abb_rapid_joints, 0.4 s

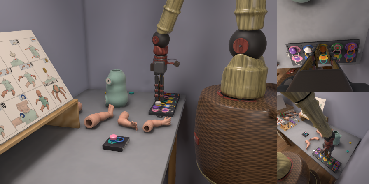R joints 45 1 43 111 0 25 -28, 312 -283 45, 0 0 -100, -31 -95 0, 25. Torso joints 245. Base. Camera 460 936 437, -3 -96 -29, -100 4 -1
MoveAbsJ [45.2,1.4,42.8,111.4,0.3,24.5,-27.6], vmax, fine, tool0;
g_MoveTo 24.7;
Set_torso [245.2];
Set_base [0.0,0.0,0.0];

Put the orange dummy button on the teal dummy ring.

MoveAbsJ [45.3,0.6,42.2,111.7,0.5,25.6,-27.7], vmax, fine, tool0;
g_MoveTo 15.1;
Set_base [-0.1,-0.2,0.0];
